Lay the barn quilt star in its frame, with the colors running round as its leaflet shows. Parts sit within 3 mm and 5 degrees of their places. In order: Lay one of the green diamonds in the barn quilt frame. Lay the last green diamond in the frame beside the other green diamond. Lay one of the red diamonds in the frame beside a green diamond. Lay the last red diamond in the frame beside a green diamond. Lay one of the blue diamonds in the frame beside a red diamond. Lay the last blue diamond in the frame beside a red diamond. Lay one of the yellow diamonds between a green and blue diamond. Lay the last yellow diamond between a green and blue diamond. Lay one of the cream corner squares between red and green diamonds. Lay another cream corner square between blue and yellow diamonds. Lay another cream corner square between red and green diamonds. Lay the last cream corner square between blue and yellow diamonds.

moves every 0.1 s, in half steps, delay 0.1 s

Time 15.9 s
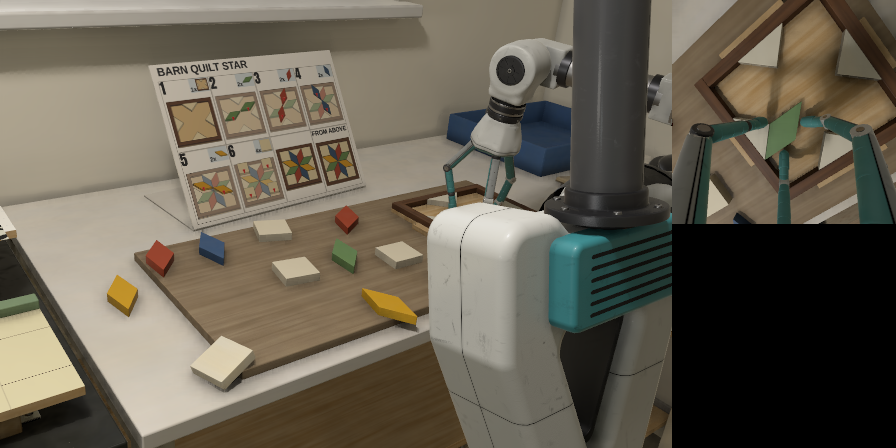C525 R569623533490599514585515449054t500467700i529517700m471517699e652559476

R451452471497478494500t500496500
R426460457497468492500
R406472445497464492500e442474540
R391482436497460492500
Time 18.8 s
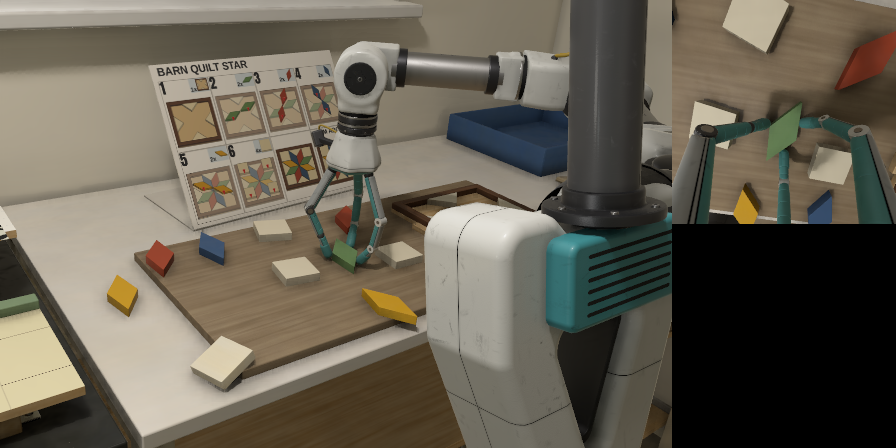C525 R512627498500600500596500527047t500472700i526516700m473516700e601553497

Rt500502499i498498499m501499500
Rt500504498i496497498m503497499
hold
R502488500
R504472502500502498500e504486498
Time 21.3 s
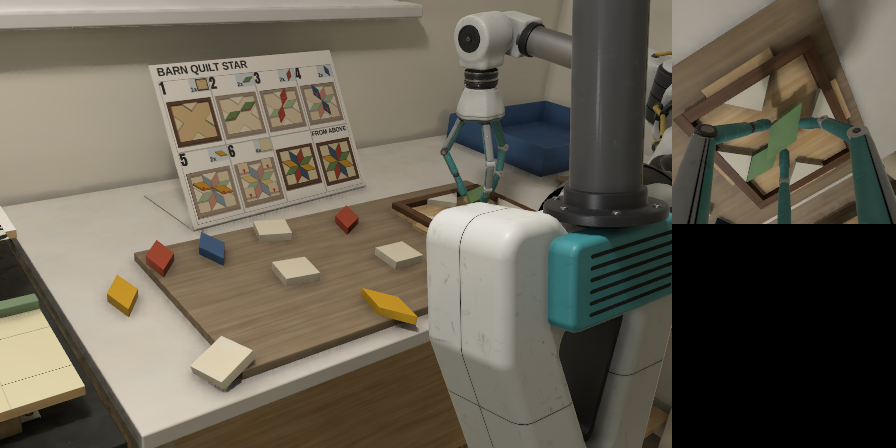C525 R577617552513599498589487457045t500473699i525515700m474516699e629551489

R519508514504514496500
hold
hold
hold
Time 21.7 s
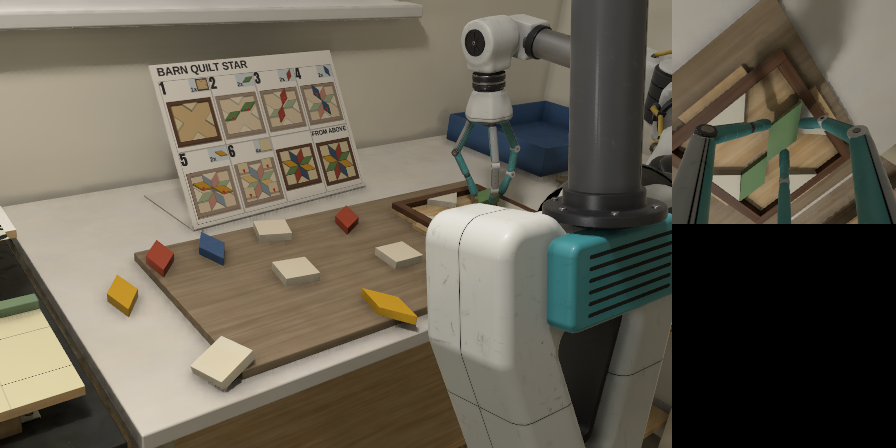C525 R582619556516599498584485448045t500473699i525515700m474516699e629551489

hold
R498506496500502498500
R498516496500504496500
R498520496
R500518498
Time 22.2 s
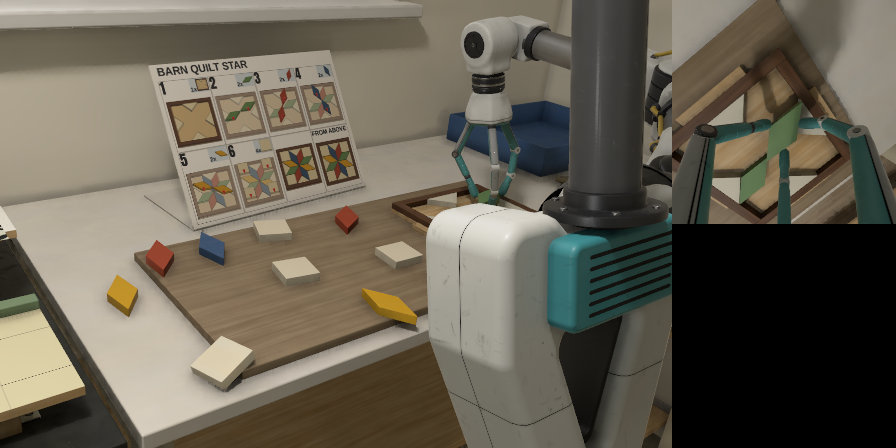C525 R582620556517599498583485447045t500473699i525515700m474516699e628552489

R500512496500500498500
R502506496
hold
hold
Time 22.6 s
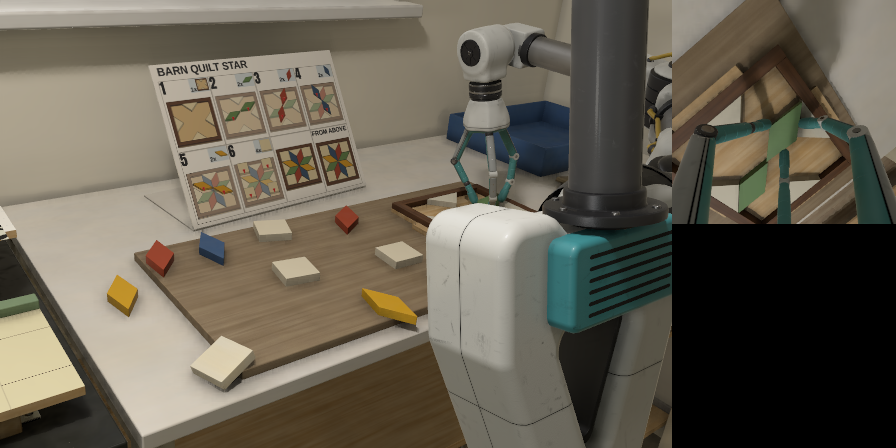C525 R582623556518598497583483446045t500473699i525515700m474516699e628553490

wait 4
R500494496
hold
hold
R500498496t500502500i498499499m501498500
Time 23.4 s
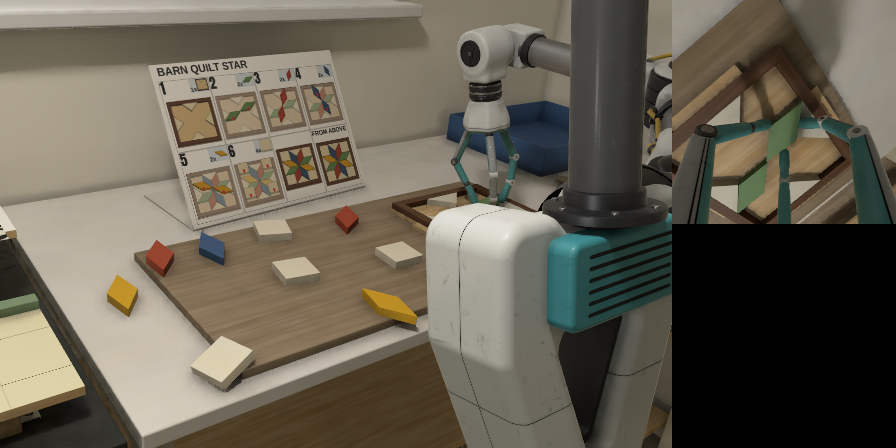C525 R582623556518598497583483446045t500473699i525515700m474516699e628553490

Rt500499500i500500501m500500501
Ri501500500m499501500
Rt500499500i502500500m499501500
Rt500498500i502501500m498501500
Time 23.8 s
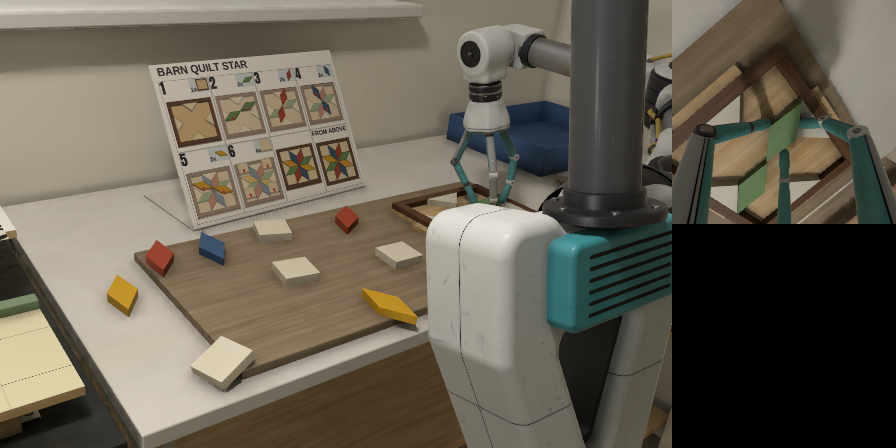C525 R582624556518598497583483446048t500471699i526516700m473517700e628553490

R498494496t500497500i503502500m497501500
R494482497t500491500i507504500m493504500
R487466493498498502500t500489500i508504500m492504500
R467454487498490504500i506503499m495503500
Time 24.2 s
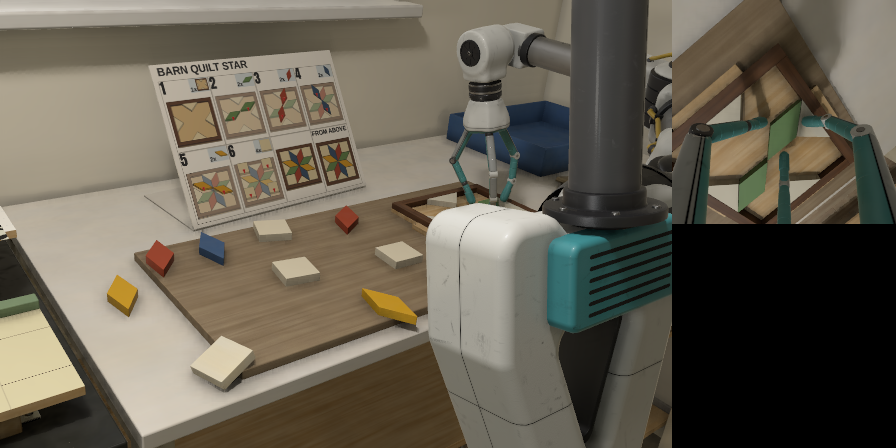C525 R582623556518598497583483446061t500464700i532519700m467519700e628553490

R446452479499484506500m498501500
R415460470499478506500
R392472464497474508500
R376482460497472508500
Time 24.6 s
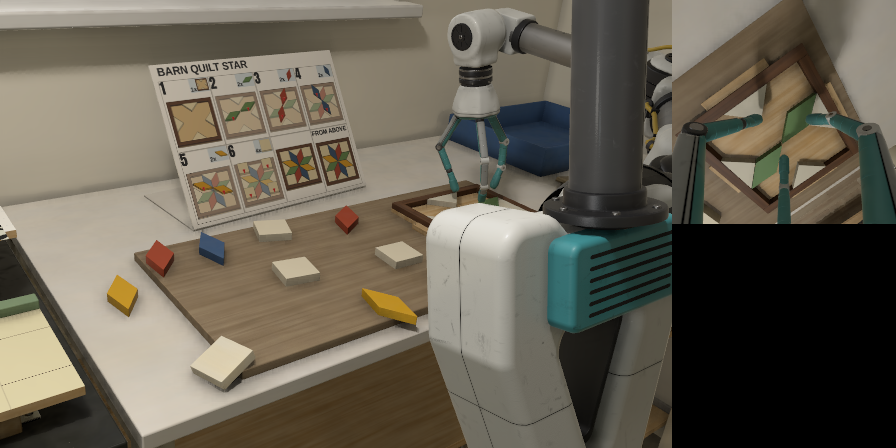C525 R573616553515599498588485454070t500459700i536521699m464521700e625550491

R367492456497472510500
R363496455499472510500e435494518
R361496453499472510500
R363496455499472510500
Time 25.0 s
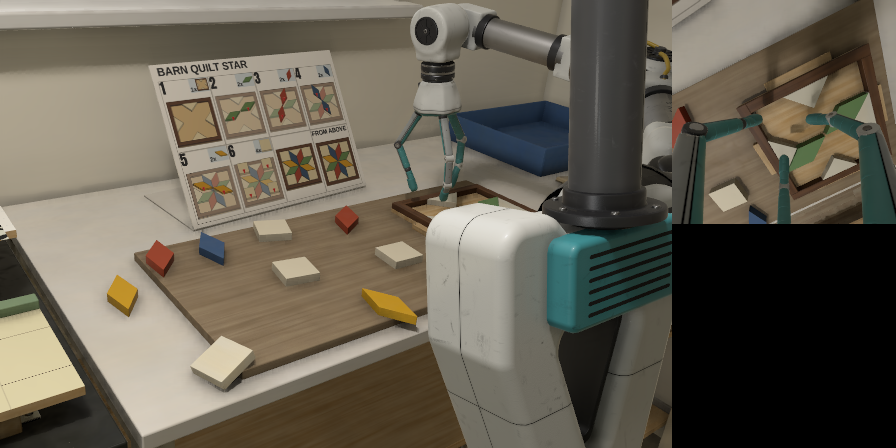C525 R552615547511599498594489468070t500459700i536521699m464521700e616550493

R363496455499470510500
R365502457499470510500
R371508456499472510500
R388518463501472510500
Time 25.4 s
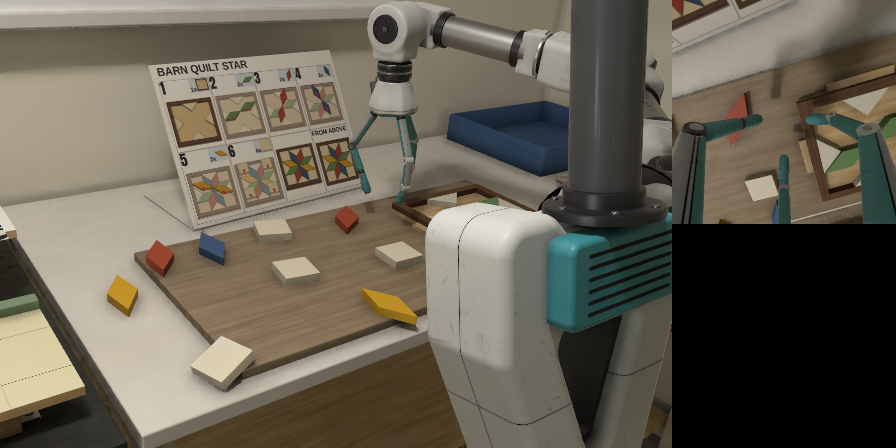C525 R529615540506600499599494484070t500459700i536521699m464521700e604549496

R409524469501472510500
R438530478501476510500
R462528486501484508500
hold
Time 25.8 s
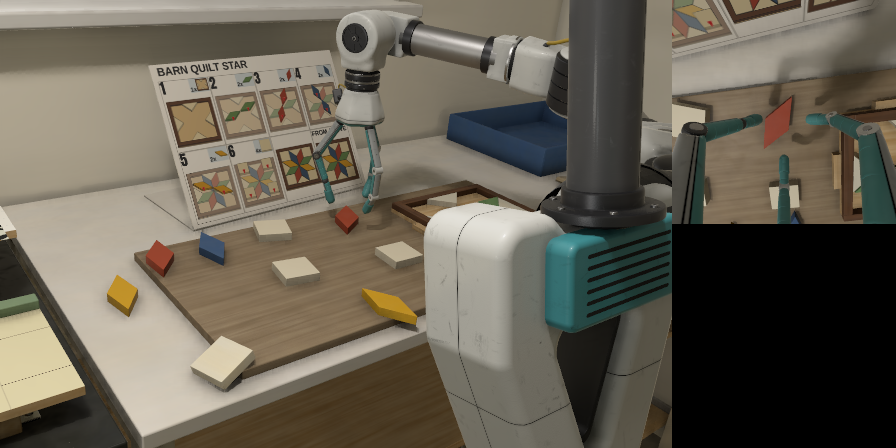C525 R515619535501600500600499499070t500459700i536521699m464521700e595551497

R493508495500496502500
R498500496
hold
hold
R500512496t500503500i498499500m502498500
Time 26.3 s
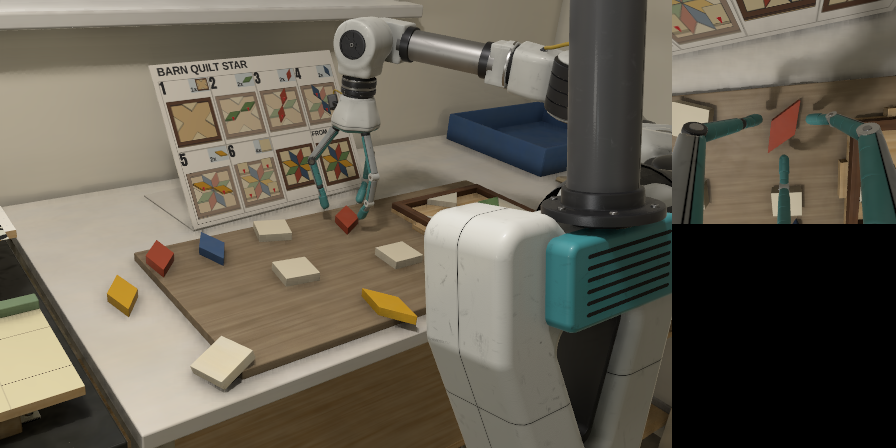C525 R513621535500600500600500502070t500459700i536521699m464521700e595552497

R500524496t500505500i496498500m504497500
R502530496t500505500m504497500
R502524498t500505500i496498500m505498500
Rt500505500i496497500m505498500
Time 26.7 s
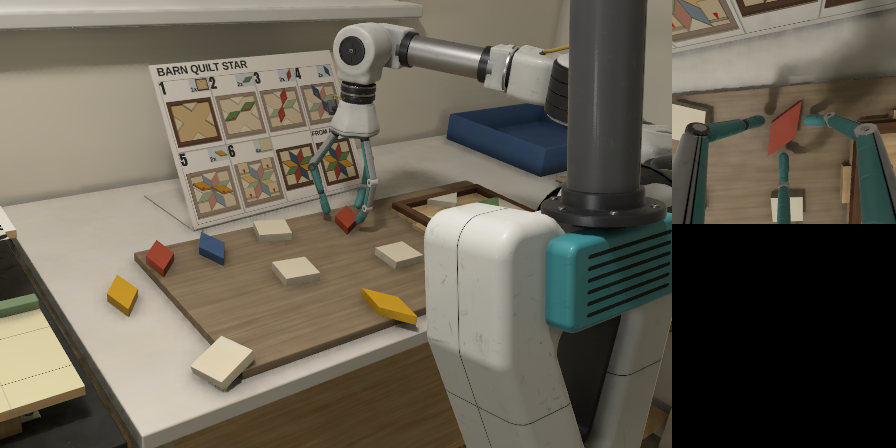C525 R513625535500600500600500502062t500463700i533519699m467518700e595554498

R500504496t500505500i496497500m505497500
Rt500505500i496497500m505497500
Rt500505500i496498500m505497500
Rt500505500i496498500m505497500
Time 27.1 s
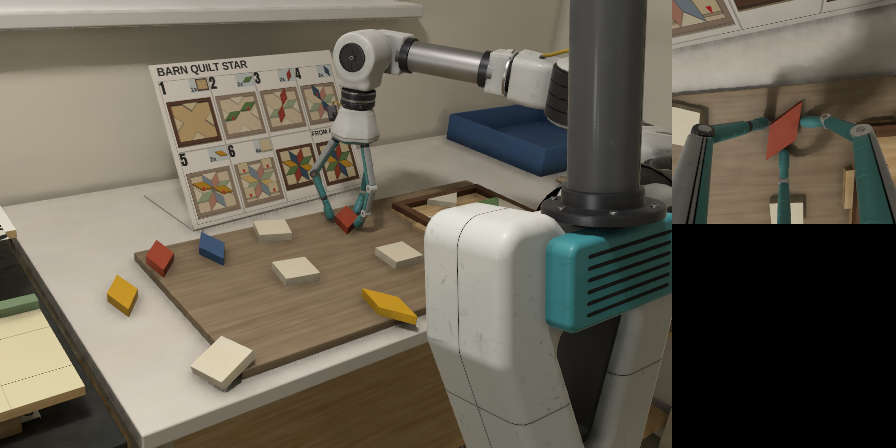C525 R514627535500600500600500502049t500470700i528516699m474515700e595555498

Rt500501500i496498500m500499500
Rt500503499i497498499m504497499
hold
R502488498t500504499
R506470499
R521454506500496500500
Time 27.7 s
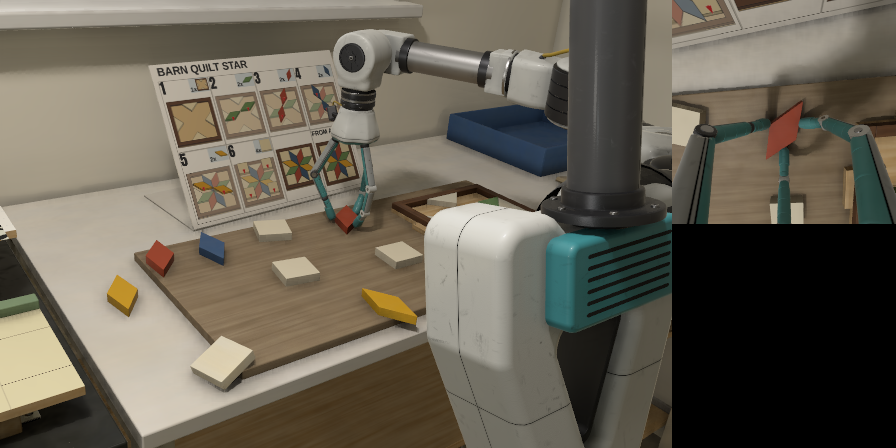C525 R514626535500600500600500502045t500472700i526515699m476514700e595555498

R544444514500494502500
R575450525500490502500e559482490
R604462536502490504500
R625476544502488504500
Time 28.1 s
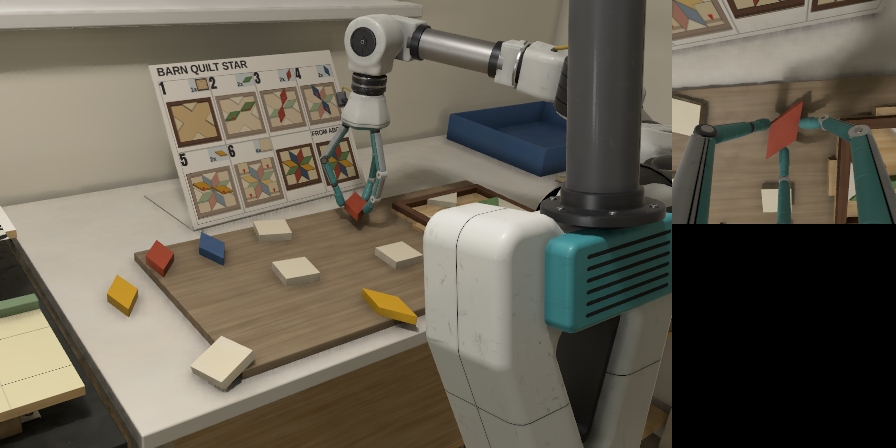C525 R519619537499600500600501504045t500472699i526515699m476514700e600552497

R637486547500488504500
R641492549500488502500
R643496551500488502500
R643498551500486502500
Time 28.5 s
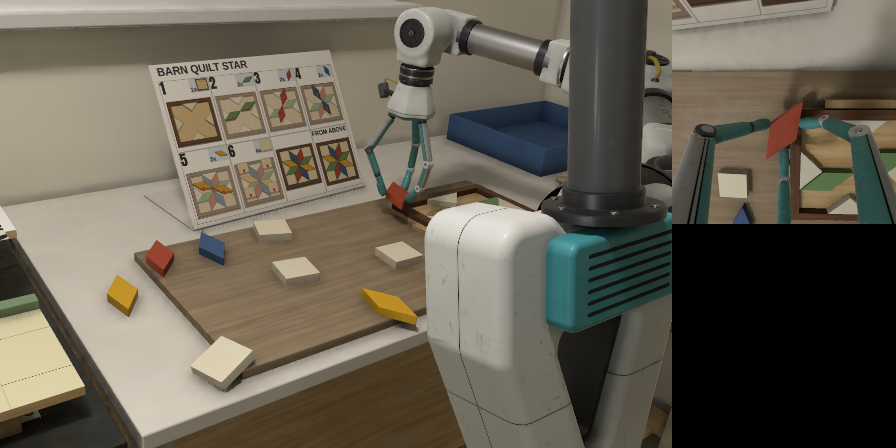C525 R539617545497600500599503511045t500472699i526515699m476514700e616552494

R639502549502486502500
R627506544502486502500
R608510536502488504500
R581512526502490502500i498497500
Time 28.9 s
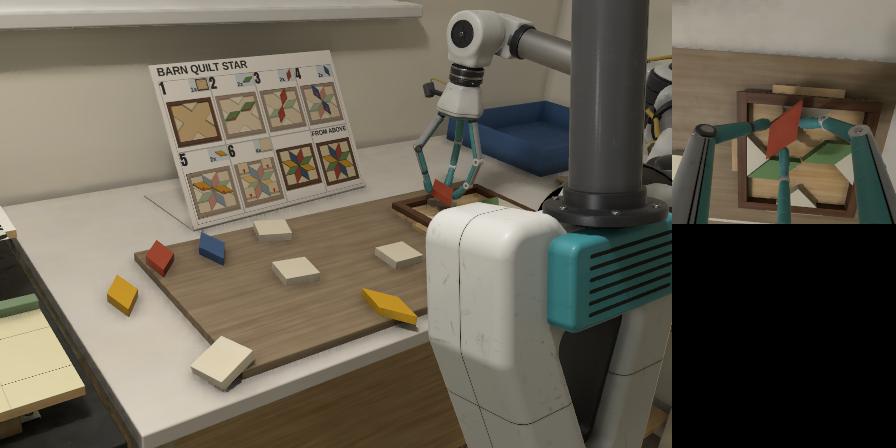C525 R562617553495600500598505518045t500472699i526515699m476515700e628554490

R554512517502492502500
R529508507
R512504501
R504500498500498500500
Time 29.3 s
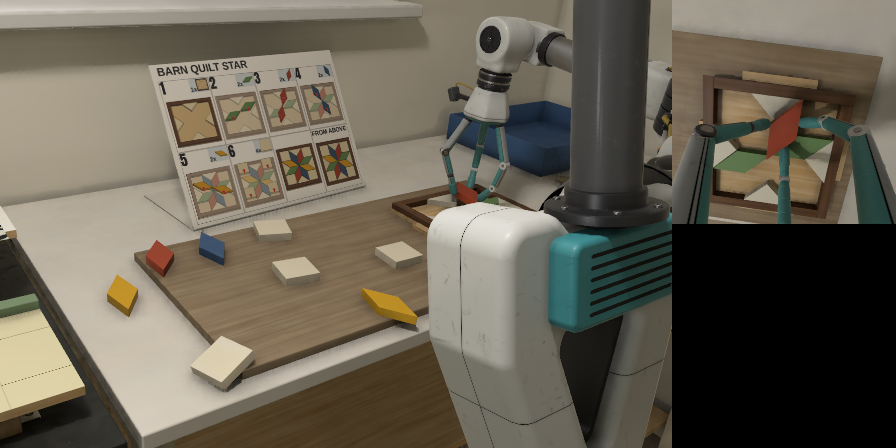C525 R572619557494600501597506523045t500472699i526515700m476515700e634556487

hold
hold
hold
R500504496e498498500
R502508496502502500500
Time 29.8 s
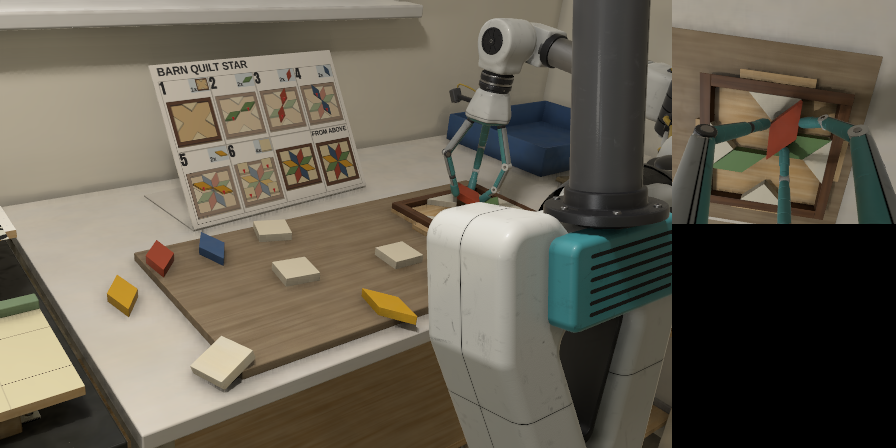C525 R573620558494600501597506524045t500472699i526515700m476515700e634556487

R502508496
R504504496
hold
R502498496500500498500
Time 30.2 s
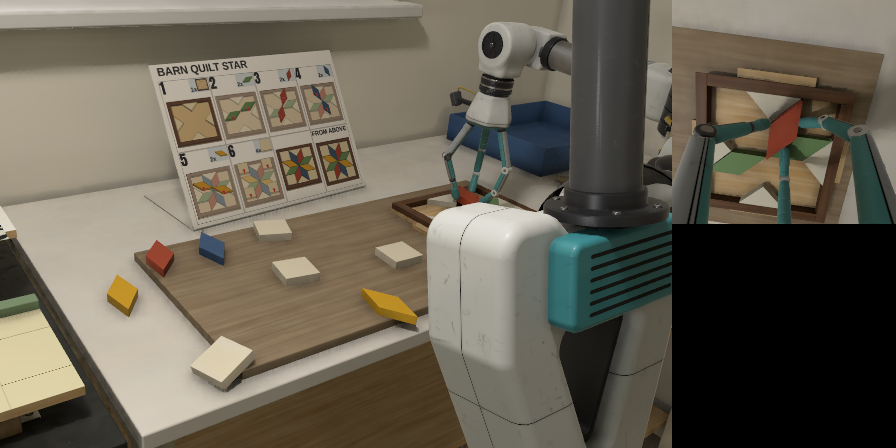C525 R573621558494600502597506523045t500472699i526515700m476515700e635556487

R496500498497500488500
R490502499494500478500
R490500501494500480500
R492498499497500486500
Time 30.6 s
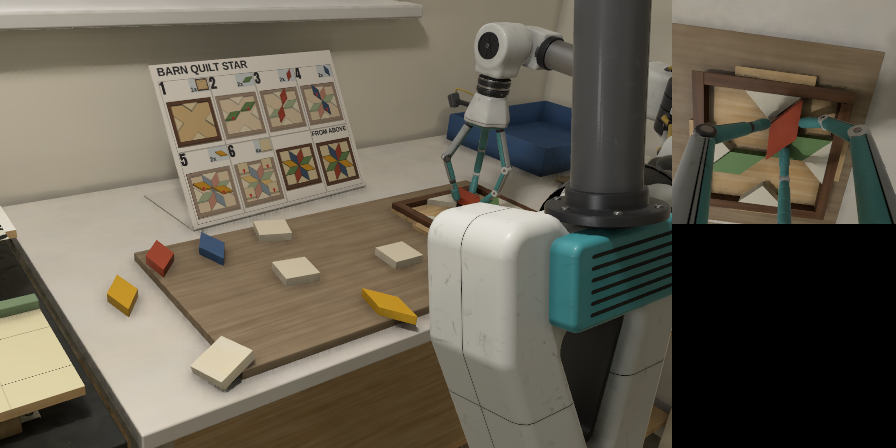C525 R573622558498600500597502523045t500472699i526515700m476515700e632555488

hold
hold
Ri497498499m503496499
hold
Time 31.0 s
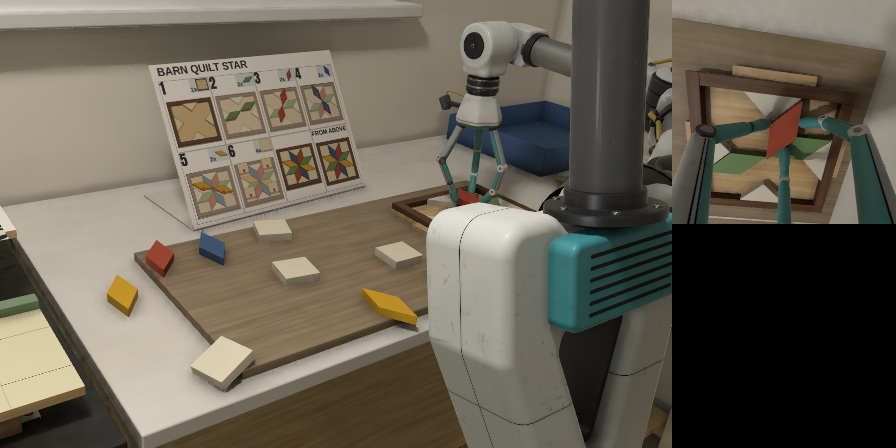C525 R573622558504600499597497523045t500472699i526515700m476515700e628554490

R500498496t500501500i499499500m501498500
Rt500501500i501500500m500501500
Rt500499500m499501500
R500498498t500498500i502501500m499501500
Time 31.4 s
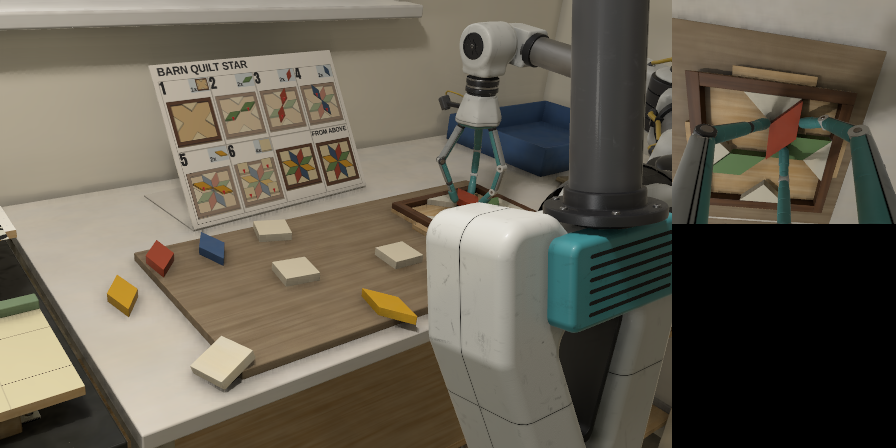C525 R573622558504600499597496523046t500471700i527515700m475515700e628554490

Rt500497500i502501500m498501500
Rt500497500i503501500m497502500
R498490496t500492500i507504500m492504500
R493476493t500491500i508505500m491505500
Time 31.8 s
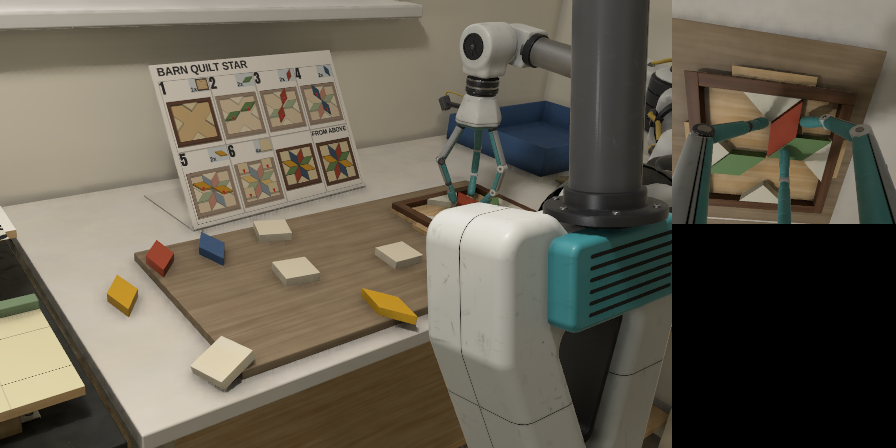C525 R573623558504600499597496523052t500468700i529516700m473516700e628555490

R481464486i505503500
R460458476500498500500t500497500
R434462462
R409470450500498502500
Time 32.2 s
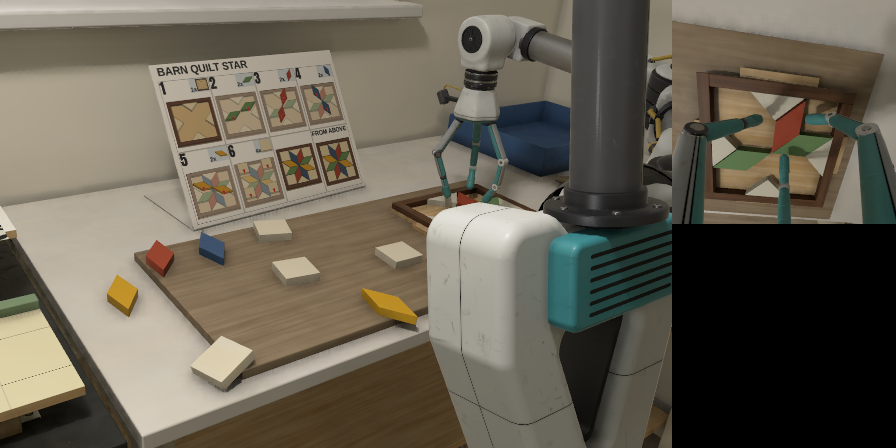C525 R571619556504600499597496523069t500459700i536521700m465521700e627553490

R392480440500498502500
R381488433500498502500
R375494430e443492517
R373496430500498502500
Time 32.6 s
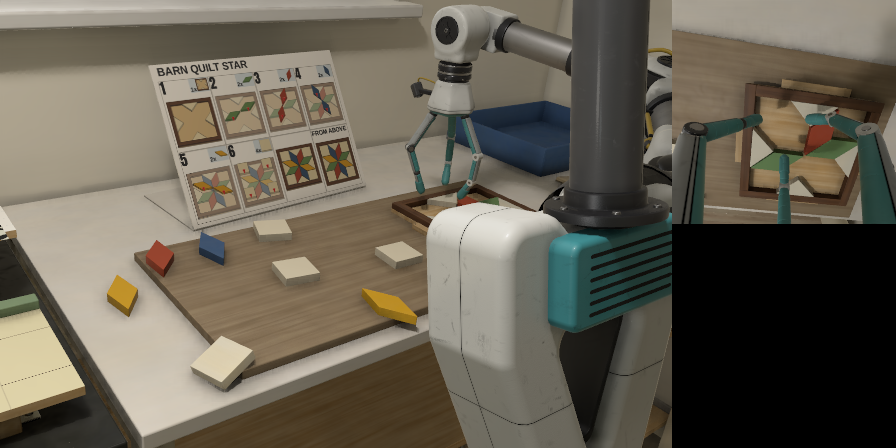C525 R558615549503600499597497524070t500459700i536521700m464521700e622552492

R373498430
R373496430500496502500
R373498430
R373496430
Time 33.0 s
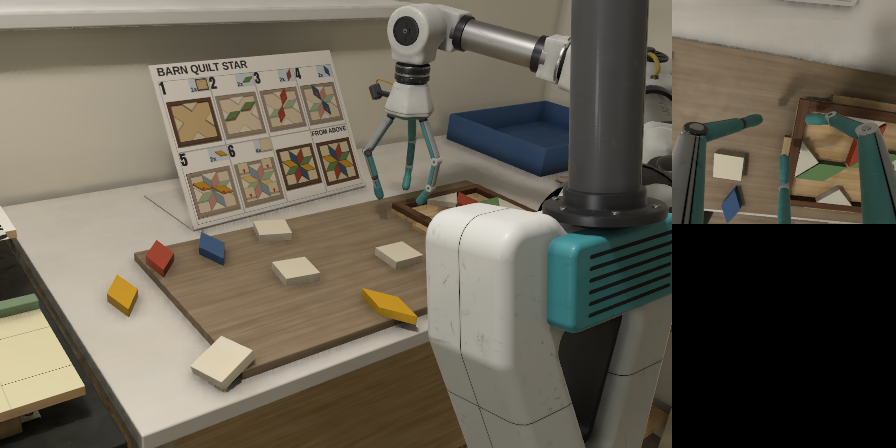C525 R535615537503600499597497526070t500459700i536521700m464521700e611550495

R373498430500498502500
R373498430500498502500e408492507
R373498430
R373496430500496502500
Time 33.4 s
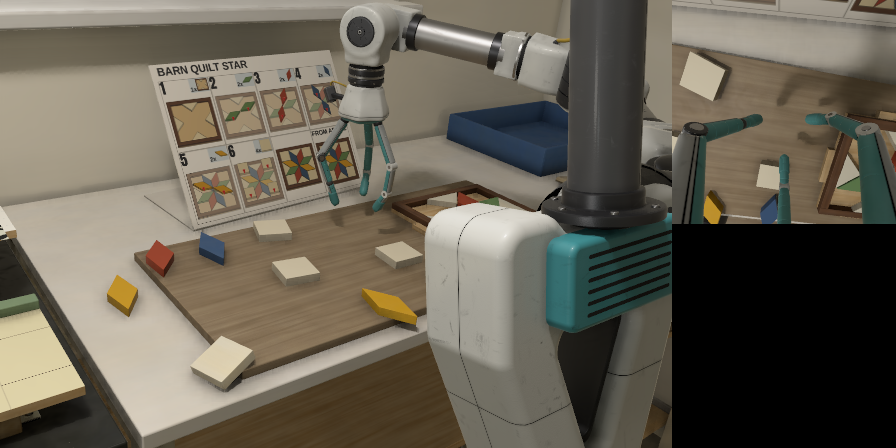C525 R515615526502600499596498527070t500459700i536521700m464521700e597549497

R373496428
R373498430
R373498430500498502500
R373496430
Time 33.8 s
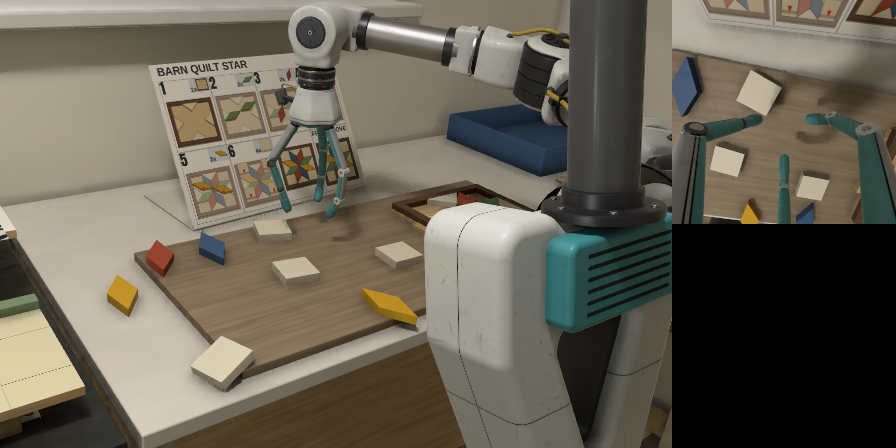C525 R494615515502600499596498529070t500459700i536521700m464521700e580548496

R373496430500498502500
R373496430502496502500
R373498428
R373498428
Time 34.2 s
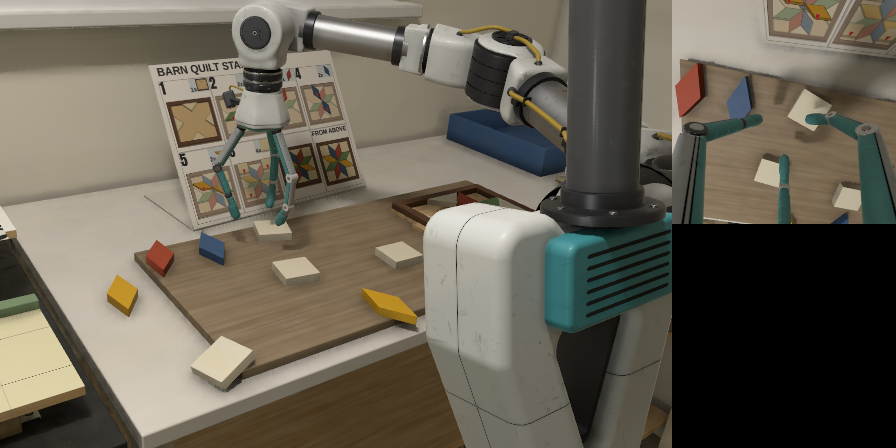C525 R474615505502600499595499530070t500459700i536521700m464521700e561548492

R375502430500498502500
R379506431500498504500
R390514438
R404522447502496504500
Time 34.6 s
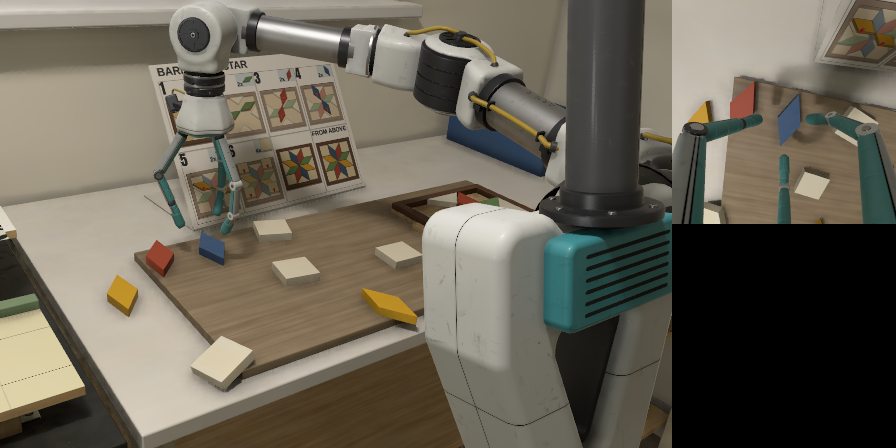C525 R456615495502600499595499531070t500459700i536521700m464521700e542549484

R428528461
R455530472
R476524484
hold
